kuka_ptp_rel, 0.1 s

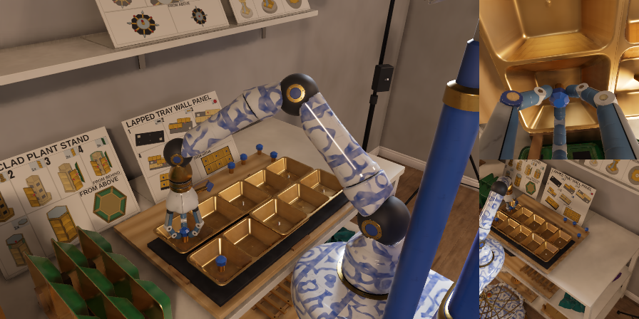R joints 2 42 38 93 -29 55 -97, 516 209 80, -1 1 -100, -80 60 1, 24, tips 0 -20 146, 17 10 146, -17 11 146. Torso joints 520. Base. Camera -184 722 810, 60 -63 -50, -72 -69 1

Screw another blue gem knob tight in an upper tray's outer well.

PTP_REL {A1 -1.99, A2 -0.99, A3 -2.97, A4 0.30, A5 2.17, A6 -1.03, A7 10.85}
GRIP(9.3)
